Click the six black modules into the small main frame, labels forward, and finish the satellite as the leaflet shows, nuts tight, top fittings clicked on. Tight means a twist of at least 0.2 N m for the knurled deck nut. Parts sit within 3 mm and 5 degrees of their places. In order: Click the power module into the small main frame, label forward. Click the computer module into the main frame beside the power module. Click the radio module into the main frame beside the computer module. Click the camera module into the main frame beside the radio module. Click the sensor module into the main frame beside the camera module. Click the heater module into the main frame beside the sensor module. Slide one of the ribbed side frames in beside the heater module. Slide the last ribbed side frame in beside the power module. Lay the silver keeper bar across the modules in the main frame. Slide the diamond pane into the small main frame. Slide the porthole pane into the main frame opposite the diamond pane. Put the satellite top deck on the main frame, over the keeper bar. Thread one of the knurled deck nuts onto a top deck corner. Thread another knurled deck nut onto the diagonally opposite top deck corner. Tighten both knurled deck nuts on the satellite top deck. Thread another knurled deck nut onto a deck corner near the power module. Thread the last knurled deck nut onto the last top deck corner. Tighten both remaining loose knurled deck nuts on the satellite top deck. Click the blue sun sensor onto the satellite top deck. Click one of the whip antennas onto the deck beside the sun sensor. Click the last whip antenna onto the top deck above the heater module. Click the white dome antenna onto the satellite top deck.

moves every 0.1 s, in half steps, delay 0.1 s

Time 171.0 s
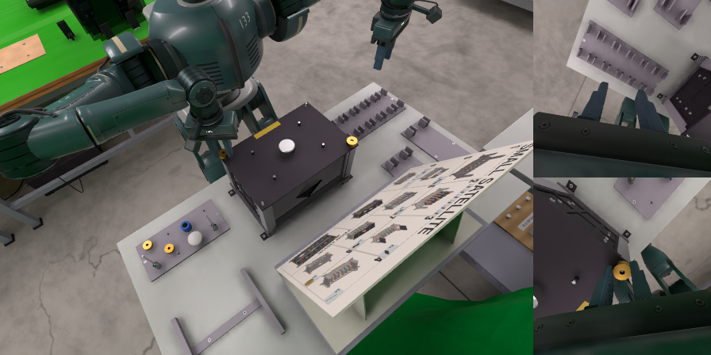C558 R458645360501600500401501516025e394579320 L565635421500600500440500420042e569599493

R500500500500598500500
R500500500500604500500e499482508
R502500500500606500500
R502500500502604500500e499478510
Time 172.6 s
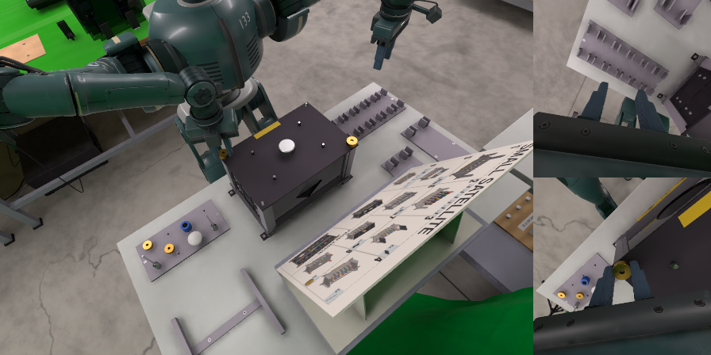C558 R457646360501600500600499498025e395561330 L565635421500600500440500420042e569599493

R502498498500548500500
R502498500500524500500
hold
R502498500
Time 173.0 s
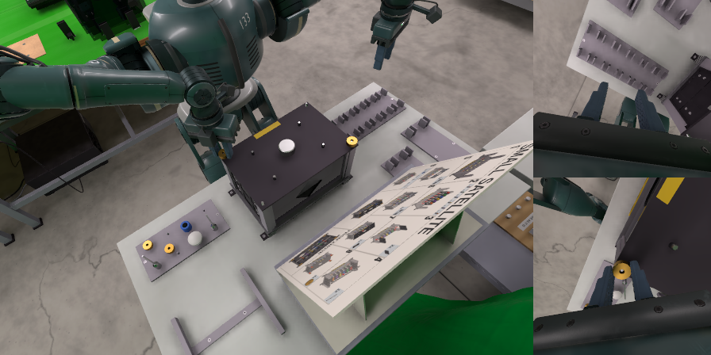C558 R457646360500600500597500476025e395559331 L565635421500600500440500420042e569599493

hold
R502498500500500498515
hold
hold
hold
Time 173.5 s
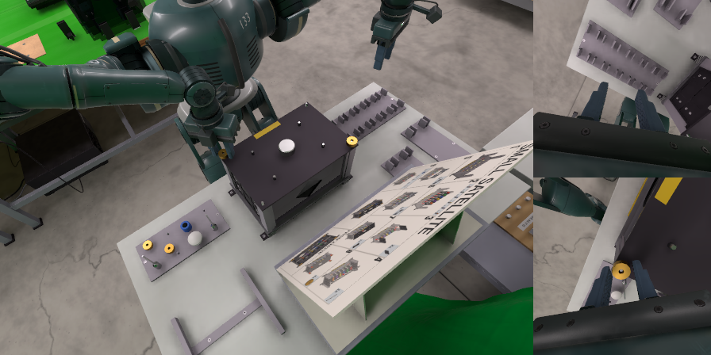C558 R458645360501600500597499476037e395559331 L565635421500600500440500420042e569599493

R500494500
R500482500
R496466498500496500500
R489452491500488502500
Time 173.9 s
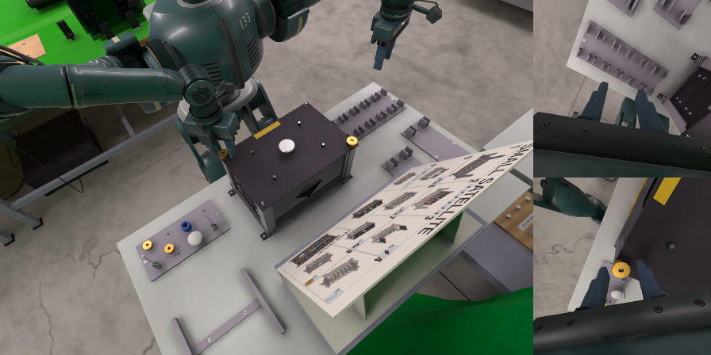C558 R458643360501600500597499476040e392559332 L565635421500600500440500420042e569599493

R480458478500474500500
R466484465500458500500
R453508452500444500500 L500500500
R444522446500432502500e426566492
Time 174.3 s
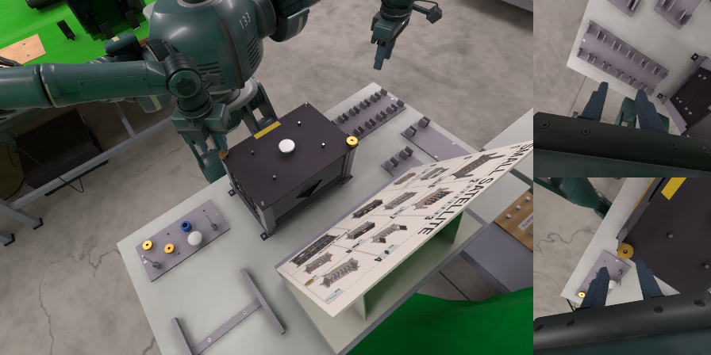C558 R454636355501600500600499494040e383563332 L565635421500600500440500420042e569600493

R440526441500424502500e422576498
R440528439498422500500e424592502
R439528437498422500500
R439528437498422502500
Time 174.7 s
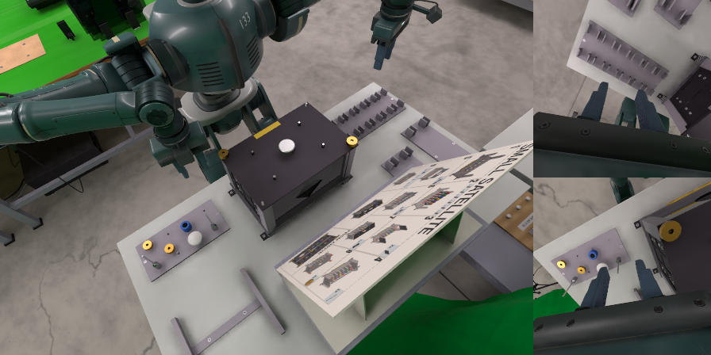C558 R440642341501600500586499552040e363585332 L565635421500600500440500420042e569599494

R440528439498422502500
R441526437498424500500
R439530437500424500500
R440538439498424502500
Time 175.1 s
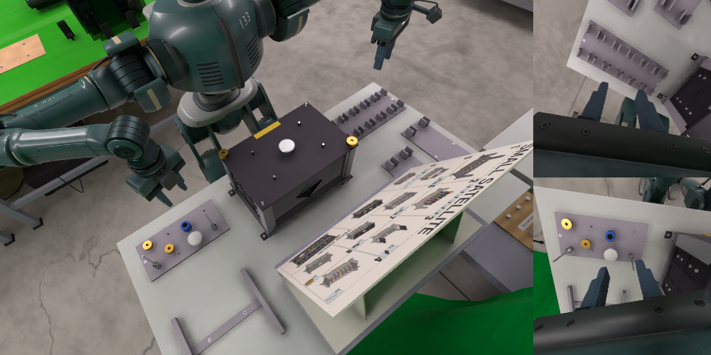C558 R428647328501600500545500589040e351600338 L565635421500600500440500420042e569599494

R446554444498428502500
R450570448498436502500
R459586457498448500500
R470600470498462500500
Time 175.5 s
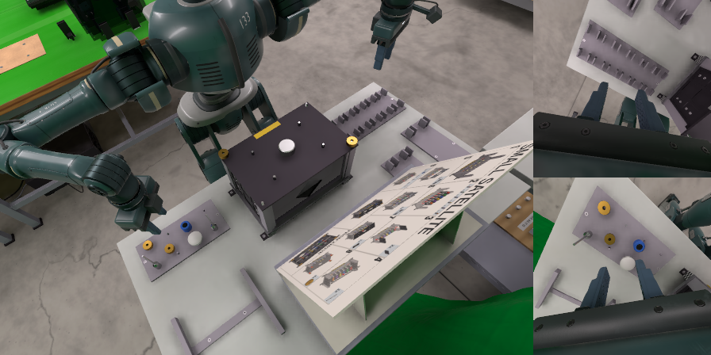C558 R417660316501600499497501600040e346608344 L565635421500600500440500420042e569599494

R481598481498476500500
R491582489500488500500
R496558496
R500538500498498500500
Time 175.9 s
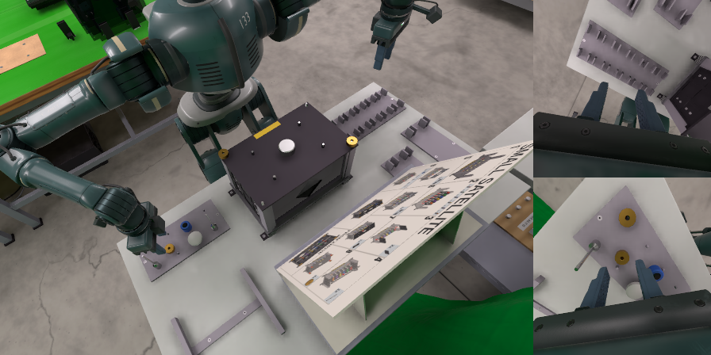C558 R413679312501600500481500598040e346608344 L565635421500600500440500420042e569599494

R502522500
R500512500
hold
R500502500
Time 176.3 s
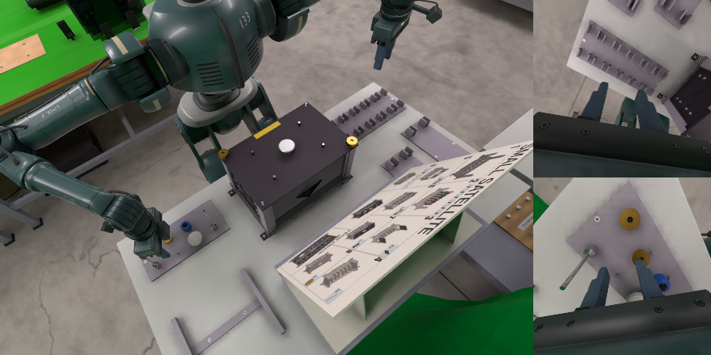C558 R413683312501600499481501598040e347608343 L565635421500600500440500420042e569599494

hold
hold
hold
R500488500500498500500
R500478502500494500500
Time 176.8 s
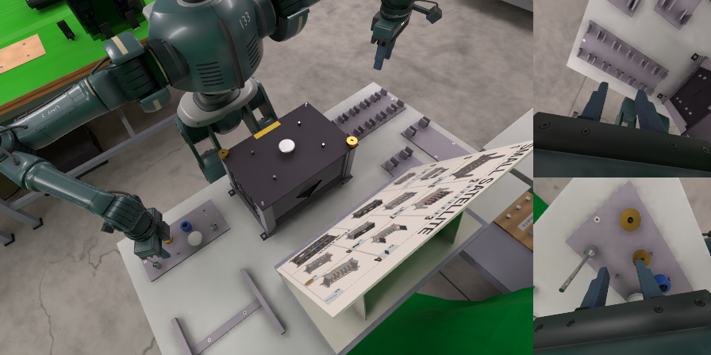C558 R413682312501600499480502598040e347608343 L565635421500600500440500420042e569599494

R498480506500478500500
R497486510500456500500
R495494516500432502500
R492498521500414500500
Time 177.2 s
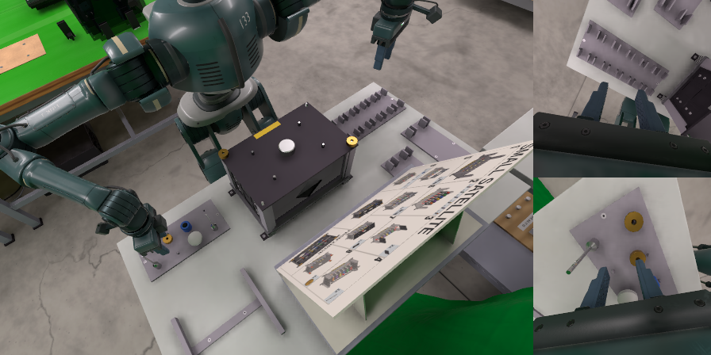C558 R413679314501600498452502588040e345609346 L565635421500600500440500420042e569599494

R492500521500406500500
R492502521502408500500
R495504518500428500500
R497508512500450500500
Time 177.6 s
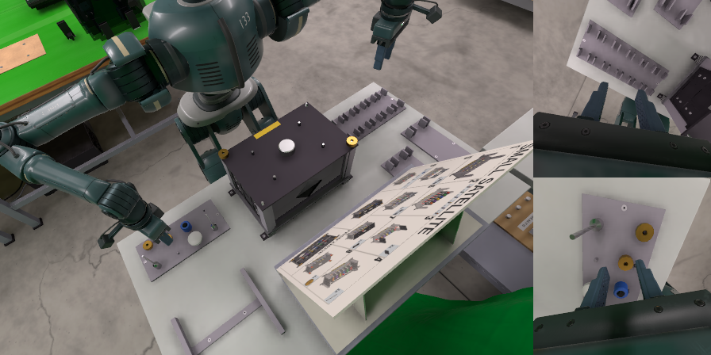C558 R411680318501600499410501543040e343611349 L565635421500600500440500420042e569599494

R498514506500472500500
R498518502
R500514500
R500508500e505492490
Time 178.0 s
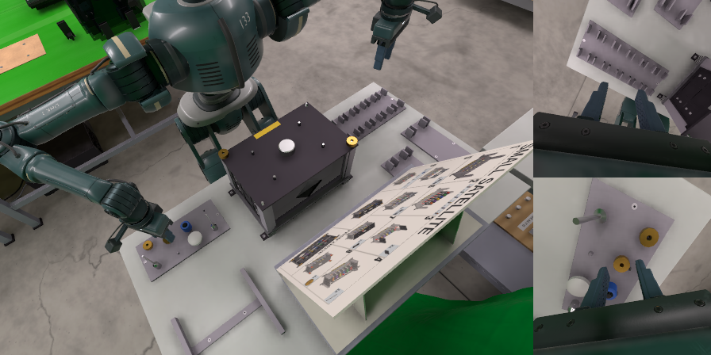C558 R411682319501600499405501531040e342611349 L565635421500600500440500420042e569599494

R500504500
hold
hold
hold
R500510500500498502500
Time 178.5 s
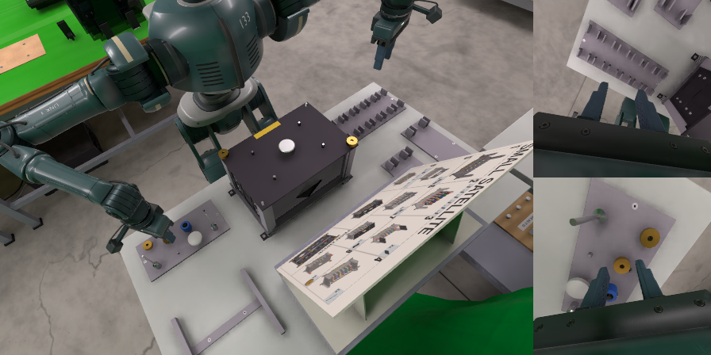C558 R411683319501600499405501531040e343610348 L565635421500600500440500420042e569599494

R502518502
R502524502
R500522500
R500514500
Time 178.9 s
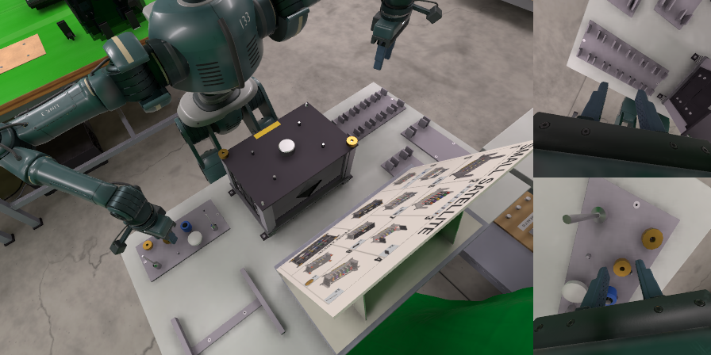C558 R411686319500600499405501530040e344609347 L565635421500600500440500420042e569599494

hold
R500500500
hold
R500500500502500500460
hold
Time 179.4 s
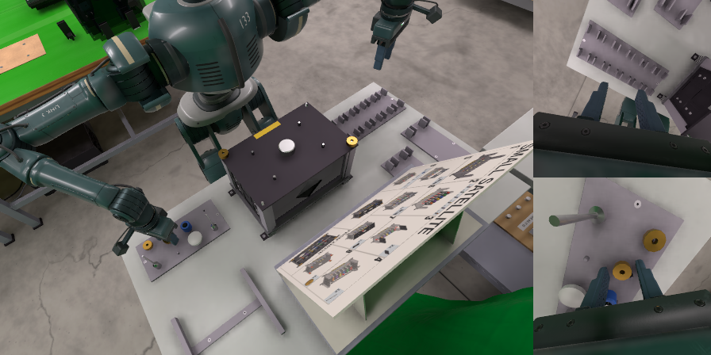C558 R411688319500600499405501530040e344609346 L565635421500600500440500420042e569599494

hold
hold
hold
hold
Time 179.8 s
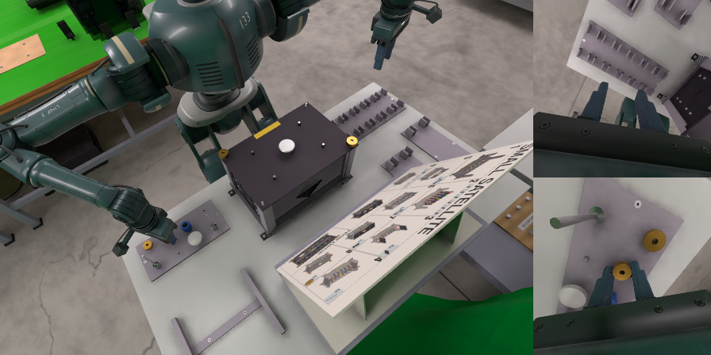C558 R411688319500600500405500530026e345609346 L565635421500600500440500420042e569599494

R500498500
R500486500
R500468500
R502440500
R504414500500498500500
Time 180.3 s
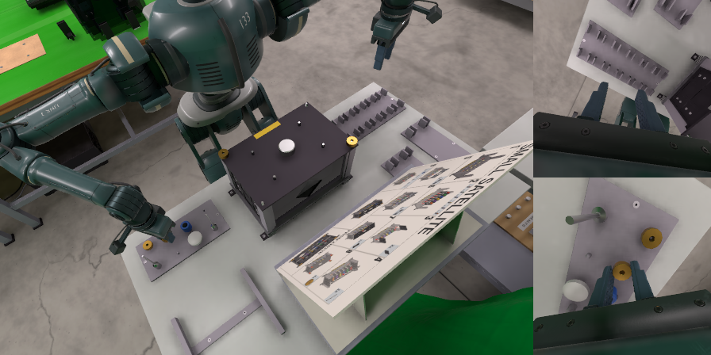C558 R411681319501600500405501531026e343609348 L565635421500600500440500420042e569599494

R511392509500492500500
R523382518500484500500
R540388529500472500500
R555402540500462500500
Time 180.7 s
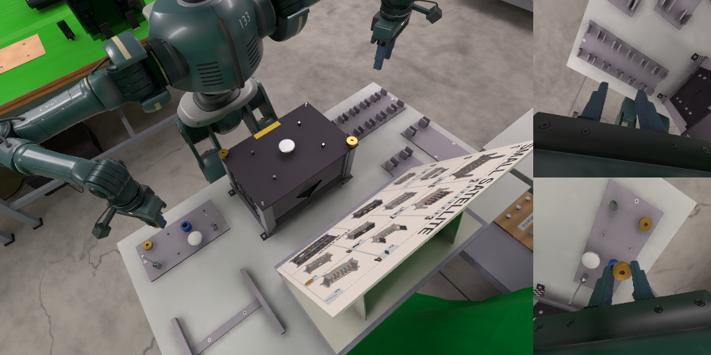C558 R416658323501600499402501519026e344608347 L565635421500600500440500420042e569599494

R568422551500452502500
R580442560500444502500
R585460565502438500500e577440430
R589470565502438500500
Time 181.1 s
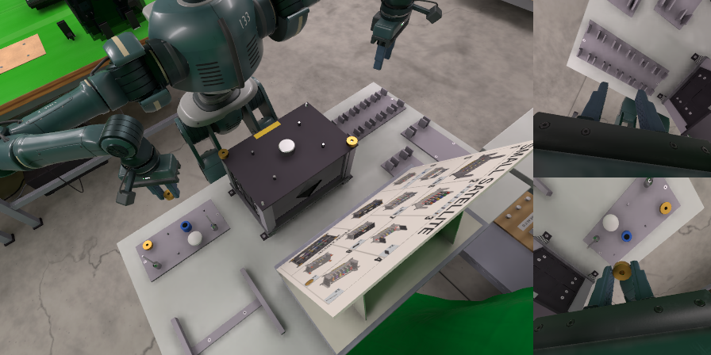C558 R429646334500600499401500486026e352602337 L565635421500600500440500420042e569599494

R589474565502438500500
R589478567502438498500
R589478567502438498500e618442457
R591476567502436498500e627442467
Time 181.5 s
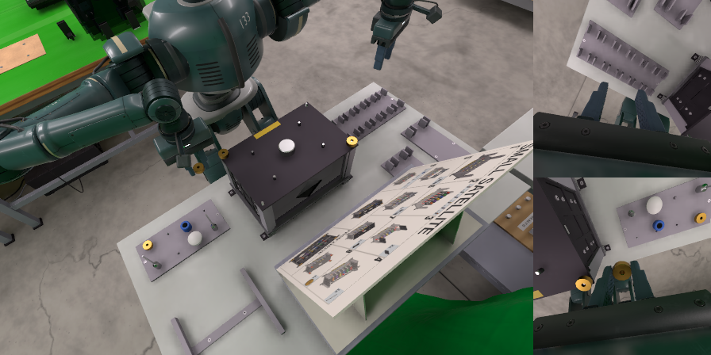C558 R447640348500600499417500444026e373589324 L565635421500600500440500420042e569599494

R591476567500436498500e630452478
R591478567500436498500e633460490
R591478567502438500500e632466500
R591476567502438500500e629472512
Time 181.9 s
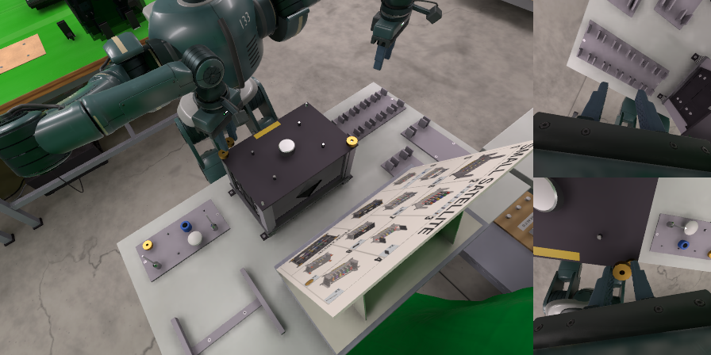C558 R468635365500600499456499410026e407576320 L565635421500600500440500420042e569599494

R591478567502438500500e625482519
R591478567500436498500e620488529
R589478567500436498500e614492537
R589478567502438498500e607496544
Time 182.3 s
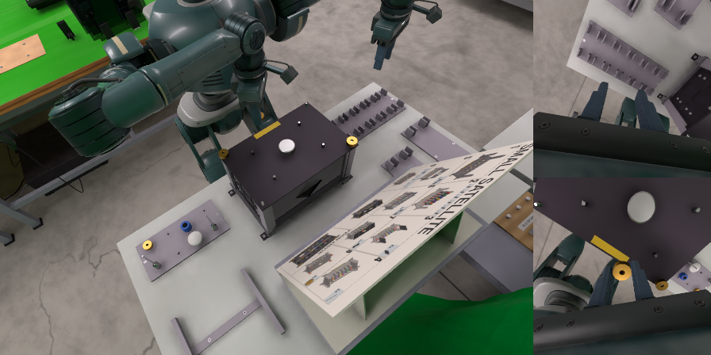C558 R484630377500600499496499400026e427573324 L565635421500600500440500420042e569599494

R589478567502438498500e601500550
R589482567500438498500e596506555
R585502565500440498500e592516557
R578528558500446500500e582528552
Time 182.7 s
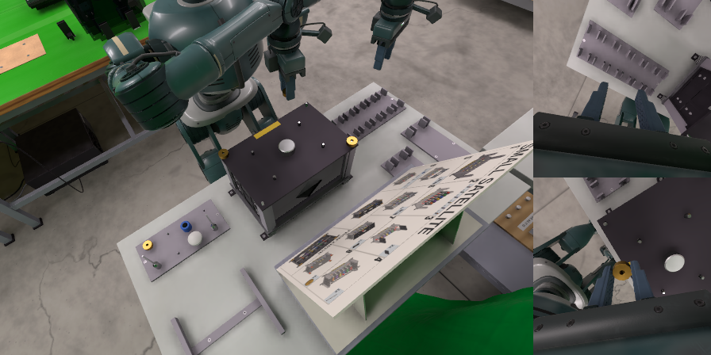C558 R504627394500600500545500411026e454574338 L565635421500600500440500420042e569599493

R555554538500462500500e558534534
R531568520500480498500e531534512
R512558507
R502536500500498498500
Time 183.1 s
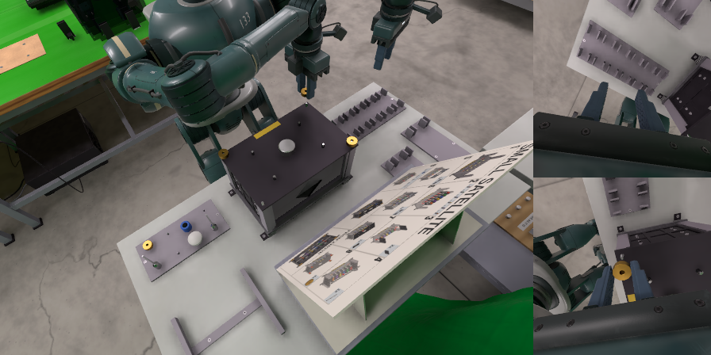C558 R512637400500600500561500421026e462580343 L565635421500600500440500420042e569599494

R500518498
R500510498
R500506500
R500502500
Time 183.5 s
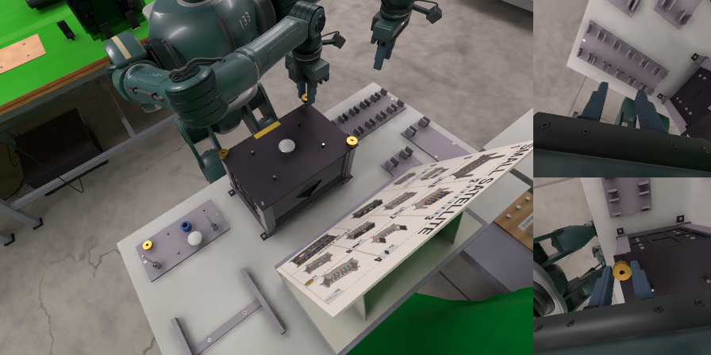C558 R512641400500600500561500421026e463582342 L565635421500600500440500420042e569599494

hold
hold
R500504500502496500500
R500508500502492502500
R500512500500492502500
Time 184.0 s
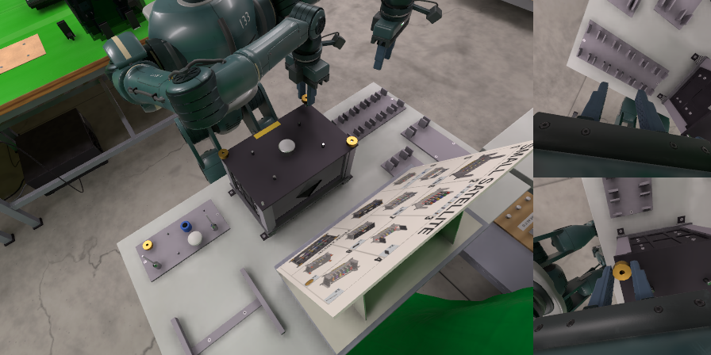C558 R512642400500600501563501422026e463583342 L565635421500600500440500420042e569599494

R500512500500496500500
R500514500
R500512500500504500500
R500506500500522500500
